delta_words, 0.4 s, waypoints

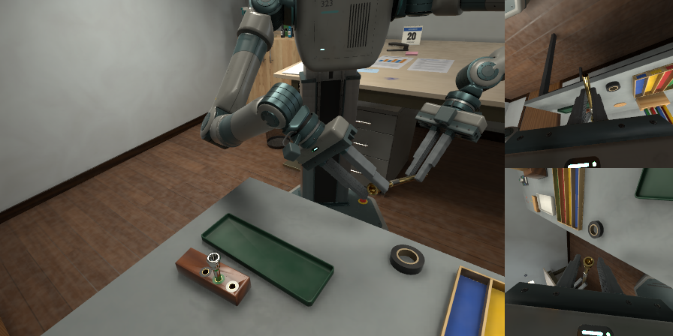R 215 392 499, 70 68 -22, -53 70 49, 42. L 347 424 583, -57 73 -38, 54 -2 -84, 12. Camera 523, -5 54 84, 100 9 0

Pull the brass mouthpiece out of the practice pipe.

R right 2 down 1 tipaway 0 close 40 L up 1 tipaway 0 close 12
